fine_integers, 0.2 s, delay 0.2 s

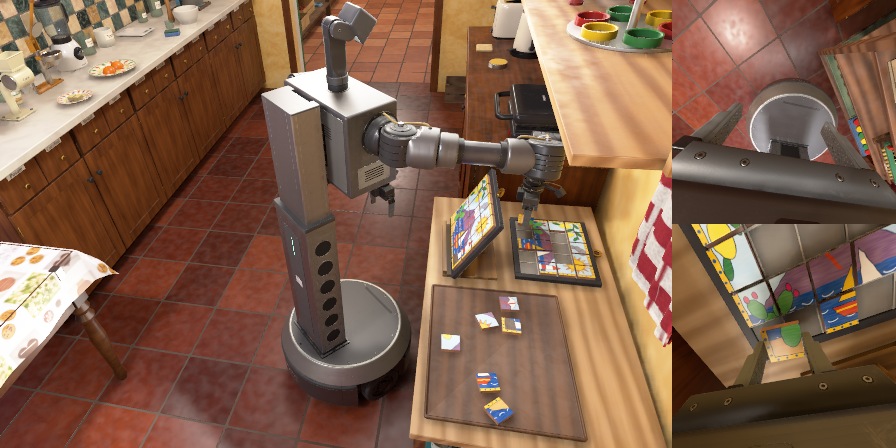R 531 -389 784, 0 -1 -100, -81 -59 1, 49. L 295 117 643, 0 0 -100, 0 -100 0, 110. Base. Camera -652 -1136 1826, 39 68 -63, 83 -55 -7
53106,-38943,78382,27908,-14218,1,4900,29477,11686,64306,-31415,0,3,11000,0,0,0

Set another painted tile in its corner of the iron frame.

54597,-37642,76948,28792,-12373,-27,3929,29448,11639,64322,-31413,-2,11,11000,0,-1,2
